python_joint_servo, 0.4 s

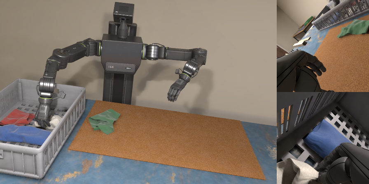R joints 92 32 -107 38 98 -62 16, 678 -352 38, -30 5 -95, 94 -17 -30, 0, tips 9 31 105, 21 39 104, 2 44 107, -11 39 103, -24 40 92. L joints 112 77 -109 108 109 -48 -20, 507 290 148, 10 -10 -99, -70 70 -14, 40, tips 13 -13 104, 17 -65 105, 4 -66 105, -11 -66 102, -23 -67 91. Torso joints 619. Base. Camera 1892 -55 807, -90 10 -41, 6 99 10
right.servo_j([1.600, 0.567, -1.866, 0.663, 1.717, -1.089, 0.280])
right.gripper.move(0.000)
right.move_thumb(0.009, 0.031, 0.105)
right.move_index(0.021, 0.039, 0.104)
right.move_middle(0.002, 0.044, 0.107)
right.move_ring(-0.011, 0.039, 0.103)
right.move_little(-0.024, 0.040, 0.092)
left.servo_j([1.959, 1.351, -1.902, 1.887, 1.911, -0.837, -0.351])
left.gripper.move(0.040)
left.move_thumb(0.013, -0.013, 0.104)
left.move_index(0.017, -0.065, 0.105)
left.move_middle(0.004, -0.066, 0.105)
left.move_ring(-0.011, -0.066, 0.102)
left.move_little(-0.023, -0.067, 0.091)
torso.move(0.619)
base.move(0.000, 0.000, 0.000)

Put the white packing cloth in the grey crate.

right.servo_j([1.589, 0.576, -1.866, 0.681, 1.702, -1.050, 0.294])
right.move_thumb(0.015, 0.060, 0.093)
right.move_index(0.016, 0.029, 0.100)
right.move_middle(0.004, 0.035, 0.102)
right.move_ring(-0.011, 0.038, 0.102)
right.move_little(-0.023, 0.040, 0.092)
left.move_thumb(0.013, -0.013, 0.105)
left.move_index(0.018, -0.065, 0.105)
left.move_little(-0.023, -0.068, 0.092)
